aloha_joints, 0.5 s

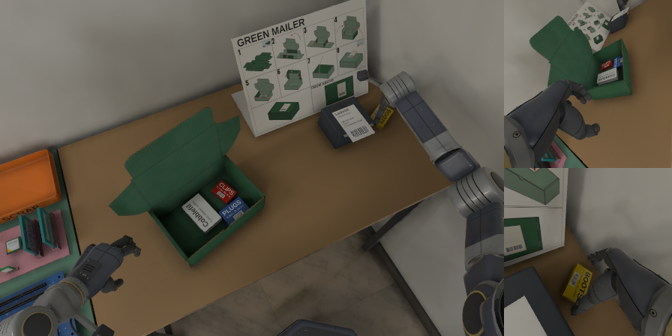R joints 53 68 -65 43 25 -71 63, 578 -603 39, 0 0 -100, 32 -95 0, 96, tips 15 -11 123, 24 105 124, 6 106 125, -10 41 66, -22 39 60. L joints 62 72 -75 80 102 -65 -47, 554 251 138, 11 -16 -98, -55 81 -19, 53, tips 15 -13 124, 24 -81 125, 6 -81 125, -10 -40 66, -21 -39 60. Torso joints 536. Base. Camera 268 109 883, 39 -26 -88, -56 -83 -1
[1.081, 1.252, -1.306, 1.390, 1.784, -1.138, -0.818, 0.55, 0.015, -0.013, 0.124, 0.024, -0.081, 0.125, 0.006, -0.081, 0.125, -0.010, -0.040, 0.066, -0.021, -0.039, 0.060, 0.925, 1.191, -1.135, 0.755, 0.438, -1.234, 1.092, 1.00, 0.015, -0.011, 0.123, 0.024, 0.105, 0.124, 0.006, 0.106, 0.125, -0.010, 0.041, 0.066, -0.022, 0.039, 0.060, 0.536, 0.000, 0.000, 0.000]

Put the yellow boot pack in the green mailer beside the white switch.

[1.081, 1.252, -1.306, 1.390, 1.784, -1.138, -0.818, 0.55, 0.015, -0.013, 0.124, 0.024, -0.081, 0.125, 0.006, -0.081, 0.125, -0.010, -0.040, 0.067, -0.021, -0.039, 0.060, 0.923, 1.189, -1.135, 0.759, 0.436, -1.237, 1.095, 1.00, 0.015, -0.012, 0.124, 0.024, 0.105, 0.125, 0.006, 0.106, 0.125, -0.010, 0.041, 0.066, -0.022, 0.039, 0.060, 0.536, 0.000, 0.000, 0.000]
